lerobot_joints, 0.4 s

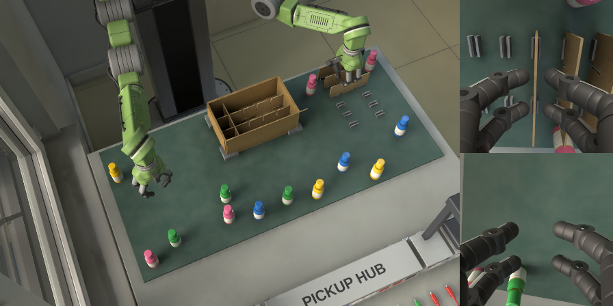R joints 11 16 41 46 134 128 19, 586 -291 155, 0 0 -100, -26 96 0, 31, tips 19 -23 146, 18 23 147, -18 23 146, -18 -24 147. L joints 35 3 35 66 133 130 99, 448 452 109, 0 1 -100, -100 0 0, 13, tips 19 14 147, 18 -15 146, -18 -15 147, -18 15 146. Torso joints 817. Base. Camera 1333 -285 1647, -45 15 -88, 39 92 -4
{"right_j1.pos": 10.5, "right_j2.pos": 15.8, "right_j3.pos": 40.7, "right_j4.pos": 45.8, "right_j5.pos": 134.4, "right_j6.pos": 127.8, "right_j7.pos": 18.6, "right_grip.pos": 24, "right_thumb_x.pos": 18.7, "right_thumb_y.pos": -23.4, "right_thumb_z.pos": 146.5, "right_index_x.pos": 18.4, "right_index_y.pos": 23.3, "right_index_z.pos": 146.6, "right_middle_x.pos": -18.4, "right_middle_y.pos": 22.8, "right_middle_z.pos": 146.2, "right_ring_x.pos": -18.4, "right_ring_y.pos": -23.6, "right_ring_z.pos": 146.7, "left_j1.pos": 34.6, "left_j2.pos": 2.6, "left_j3.pos": 34.8, "left_j4.pos": 66.4, "left_j5.pos": 132.8, "left_j6.pos": 129.8, "left_j7.pos": 98.7, "left_grip.pos": 10, "left_thumb_x.pos": 18.8, "left_thumb_y.pos": 14.5, "left_thumb_z.pos": 146.6, "left_index_x.pos": 18.4, "left_index_y.pos": -14.5, "left_index_z.pos": 146.1, "left_middle_x.pos": -18.4, "left_middle_y.pos": -14.6, "left_middle_z.pos": 146.8, "left_ring_x.pos": -18.4, "left_ring_y.pos": 14.8, "left_ring_z.pos": 146.4, "t1.pos": 816.9, "forward.pos": 0.0, "left.pos": 0.0, "turn_left.pos": 0.0}

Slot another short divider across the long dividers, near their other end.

{"right_j1.pos": 10.5, "right_j2.pos": 15.8, "right_j3.pos": 40.7, "right_j4.pos": 45.7, "right_j5.pos": 134.4, "right_j6.pos": 127.8, "right_j7.pos": 18.6, "right_grip.pos": 25, "right_thumb_x.pos": 18.7, "right_thumb_y.pos": -23.5, "right_thumb_z.pos": 146.4, "right_index_x.pos": 18.4, "right_index_y.pos": 23.4, "right_index_z.pos": 145.9, "right_middle_x.pos": -18.4, "right_middle_y.pos": 23.1, "right_middle_z.pos": 146.2, "right_ring_x.pos": -18.4, "right_ring_y.pos": -23.8, "right_ring_z.pos": 145.9, "left_j1.pos": 34.6, "left_j2.pos": 4.1, "left_j3.pos": 32.4, "left_j4.pos": 65.2, "left_j5.pos": 134.6, "left_j6.pos": 127.1, "left_j7.pos": 100.4, "left_grip.pos": 10, "left_thumb_x.pos": 18.8, "left_thumb_y.pos": 14.7, "left_thumb_z.pos": 146.3, "left_index_x.pos": 18.4, "left_index_y.pos": -15.1, "left_index_z.pos": 145.7, "left_middle_x.pos": -18.4, "left_middle_y.pos": -14.8, "left_middle_z.pos": 146.8, "left_ring_x.pos": -18.4, "left_ring_y.pos": 14.4, "left_ring_z.pos": 145.6, "t1.pos": 816.9, "forward.pos": 0.0, "left.pos": 0.0, "turn_left.pos": 0.0}
